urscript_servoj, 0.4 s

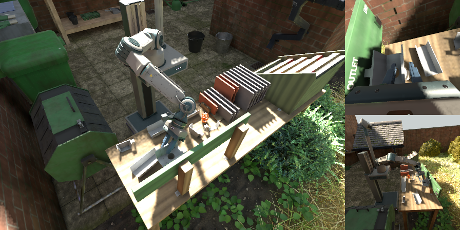R joints -127 -68 -120 88 -107 76 -45, 645 -322 219, 16 -65 -74, -97 3 -24, 32. Torso joints 577. Base. Camera 1015 -572 965, -52 40 -75, 61 80 1
servoj([-2.2155, -1.1925, -2.1020, 1.5355, -1.8747, 1.3190, -0.7780])
rq_move(181)
set_torso([0.577])
set_base([0.000, 0.000, 0.0000])

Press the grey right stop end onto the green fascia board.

servoj([-2.2017, -1.1500, -2.0751, 1.5740, -1.8430, 1.3402, -0.7803])
set_base([0.000, 0.000, -0.0007])
